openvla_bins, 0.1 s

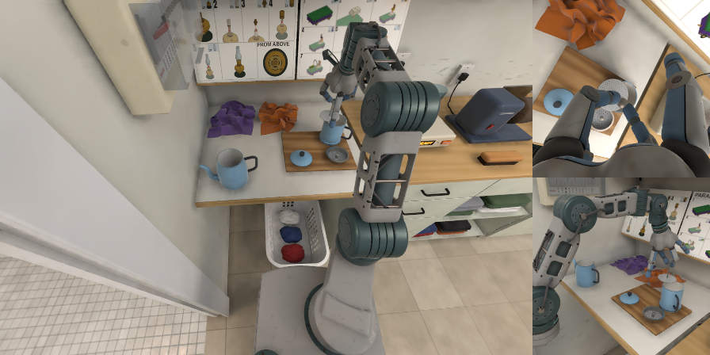R 260 -298 790, 7 23 97, 98 14 -10, 13, tips 0 -15 156, 98 0 156, 0 17 157, -109 0 151. Base. Camera 678, 0 -60 -80

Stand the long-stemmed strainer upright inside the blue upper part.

135 128 131 128 128 128 0 128 128 128 128 128 128 128 128 128 128 128 128 128 128 128
